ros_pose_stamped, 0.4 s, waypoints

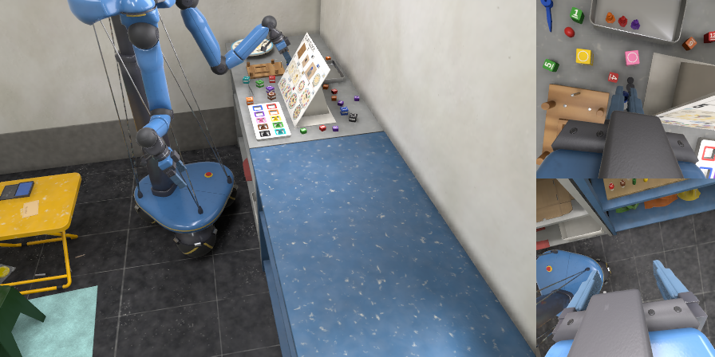R 259 -463 773, 40 16 -90, 38 -93 0, 94. L 507 428 882, 40 17 -90, 40 -92 0, 11. Base. Camera 972 -1713 1884, -21 74 -63, 97 24 -4
right_pose: {position: {x: 0.2587, y: -0.4635, z: 0.7732}, orientation: {x: -0.956, y: -0.187, z: -0.220, w: 0.043}}
right_gripper: {position: 0.0940}
left_pose: {position: {x: 0.5069, y: 0.4276, z: 0.8822}, orientation: {x: -0.954, y: -0.198, z: -0.219, w: 0.044}}
left_gripper: {position: 0.0111}
base: {forward: 0.0000, left: 0.0000, turn_left: 0.000}

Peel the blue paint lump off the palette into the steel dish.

right_pose: {position: {x: 0.2588, y: -0.4635, z: 0.7733}, orientation: {x: -0.957, y: -0.187, z: -0.220, w: 0.043}}
left_pose: {position: {x: 0.6112, y: 0.4932, z: 0.8620}, orientation: {x: -0.954, y: -0.198, z: -0.221, w: 0.045}}
left_gripper: {position: 0.0003}
